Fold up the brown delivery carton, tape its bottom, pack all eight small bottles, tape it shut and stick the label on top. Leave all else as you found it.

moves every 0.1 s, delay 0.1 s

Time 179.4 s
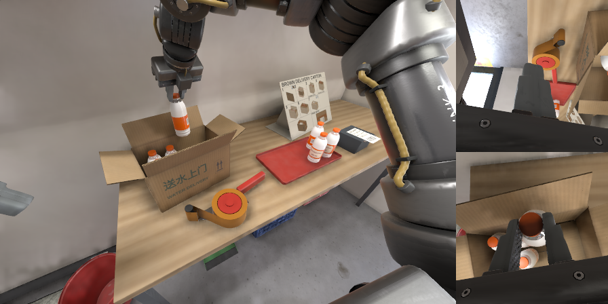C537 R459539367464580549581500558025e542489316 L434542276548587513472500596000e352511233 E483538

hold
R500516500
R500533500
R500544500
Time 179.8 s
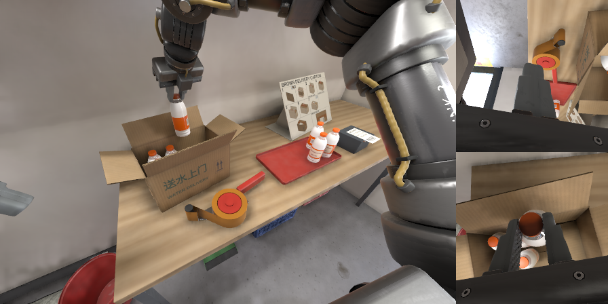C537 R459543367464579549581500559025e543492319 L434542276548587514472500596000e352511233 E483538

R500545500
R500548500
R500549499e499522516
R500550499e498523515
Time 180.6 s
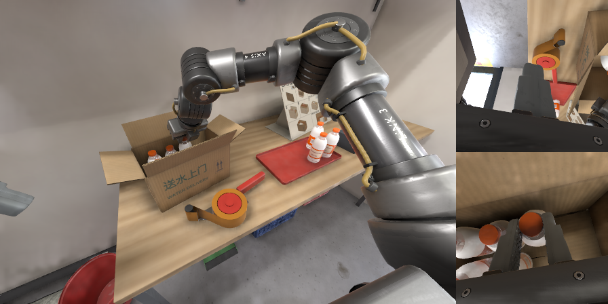C537 R458579367464580549581500559025e542509330 L434542276548587513472500596000e352511233 E483538

R500503499500500500500
R500500499
hold
hold
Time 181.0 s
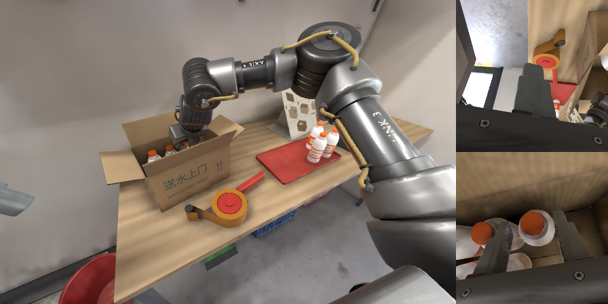C537 R458581367464580549581500559047e542510331 L434542276548587514472500596000e352511233 E483538

hold
hold
R501480500500500500509
R501459501
R503439502
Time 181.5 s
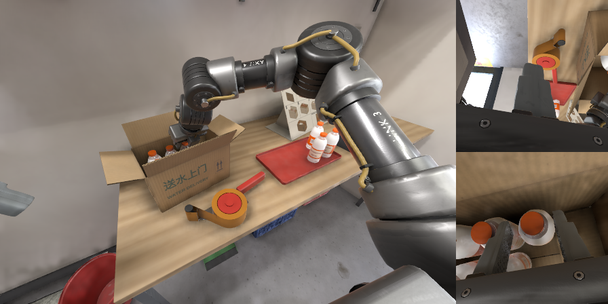C537 R459574367464580549581500559055e543506329 L434542276548587513472501596000e352511233 E483538

R504432502
R506429504e504465475
R510432507
R525445518
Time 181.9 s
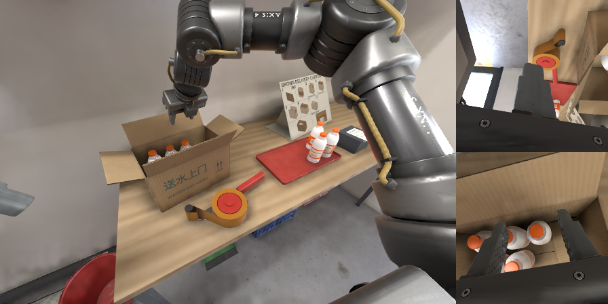C537 R461546369464580549581500559056e545493320 L434542276548587513472500596000e352511233 E483538

R542461530
R557480542
R563493546
R566500545500501500500
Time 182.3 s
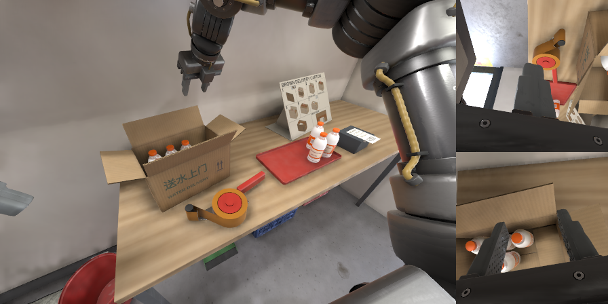C537 R478536381464580549581501559056e559492320 L434542276548587514472500596000e352511233 E483538

R567501539500502499500
R572501526499505499500e545505498
R577502513498507499500e551503492
R581502500498510499500e556503487
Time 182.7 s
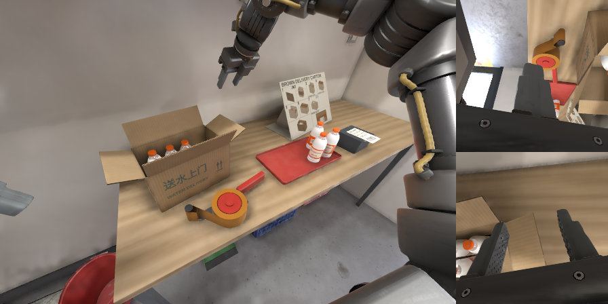C537 R510537394468581549584501554056e578494320 L434542276548586513472500596000e352511233 E483538

R581503492498511499500e556504484
R579506487497512499500e553506481
R576512487497512498500e549505477
R573520488497511498500e547510477
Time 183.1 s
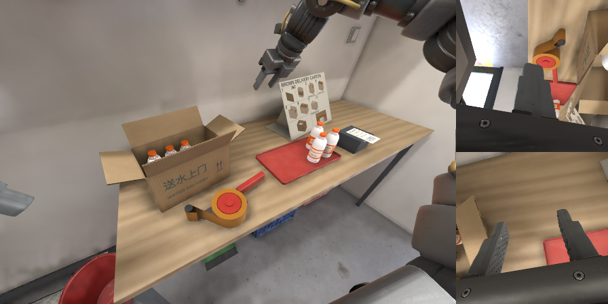C537 R538538391475582551591501542056e599497312 L434542276548587513472500596000e352511233 E483538

R568528488497510499500e545517482
R563535489497509499500e543525486
R559539490497509499500e540528487
R558540490498509499500e538530486
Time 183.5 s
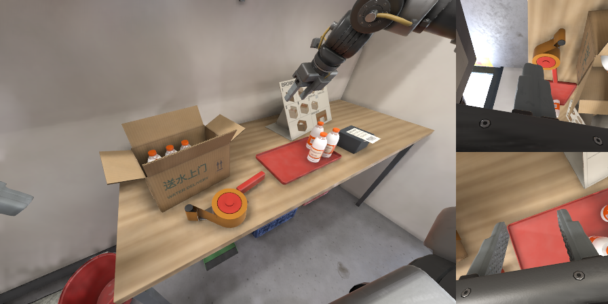C537 R564550386483584551596501530056e617506305 L434542276548587513472500596000e352511233 E483538

R556539490498509499500
R557540490498509498500
R554538491498508498500
R535525494498505499500
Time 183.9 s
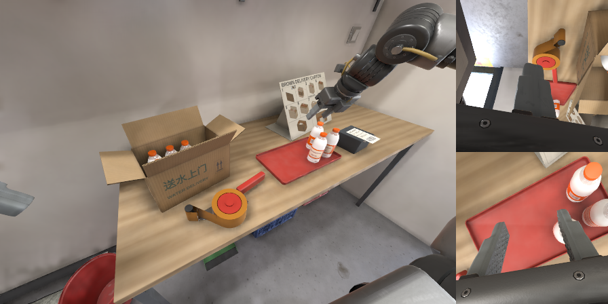C537 R587566382491586550598500518056e631519299 L434542276548587514472500596000e352511233 E483538

hold
hold
hold
hold
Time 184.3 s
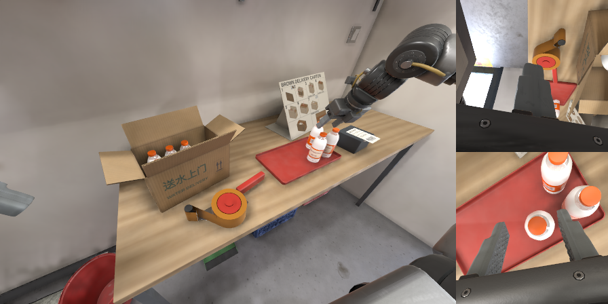C537 R593571381492587549599500515056e632521298 L434542276548587513472500596000e352511233 E483538

R503513499
R504525499
R502530499
R501524500500500500460
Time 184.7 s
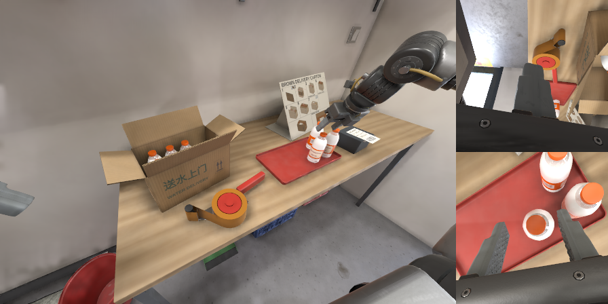C537 R594578381493587549599500514056e634526298 L434542276548587513472500596000e352511233 E483538

R500514500500500500460
R500505499501500500460
R499500499501500500461
hold
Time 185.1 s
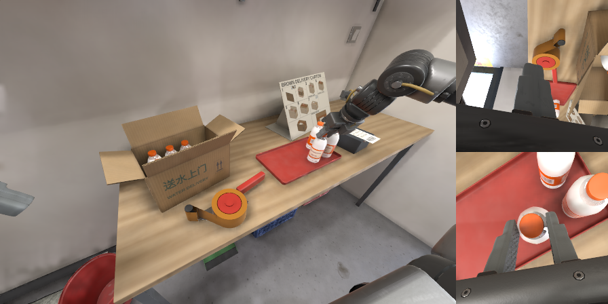C537 R594582381493586550599500514025e635528298 L434542276548587514472500596000e352511233 E483538

hold
R499497500
R498485500e496488499
R492470501500499500500
